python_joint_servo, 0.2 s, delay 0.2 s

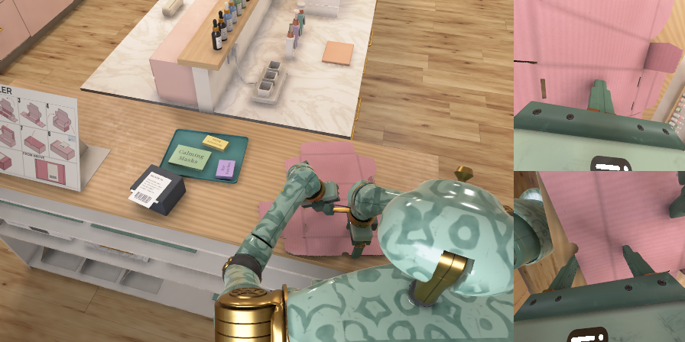R joints 69 19 -82 100 97 -113 26, 427 -41 21, 3 -1 -100, 100 -1 3, 82. L joints 44 8 -37 81 71 -94 62, 551 7 17, 20 -48 -85, -11 -88 47, 0. Torso joints 300. Base. Camera -141 220 1007, 64 1 -76, -1 -100 -2
right.servo_j([1.202, 0.332, -1.437, 1.744, 1.696, -1.967, 0.449])
right.gripper.move(0.082)
left.servo_j([0.776, 0.132, -0.649, 1.417, 1.247, -1.647, 1.079])
left.gripper.move(0.000)
torso.move(0.300)
base.move(0.000, 0.000, 0.000)

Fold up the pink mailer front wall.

right.servo_j([1.252, 0.328, -1.422, 1.737, 1.734, -1.989, 0.468])
right.gripper.move(0.080)
left.servo_j([0.770, 0.123, -0.658, 1.381, 1.232, -1.632, 1.061])
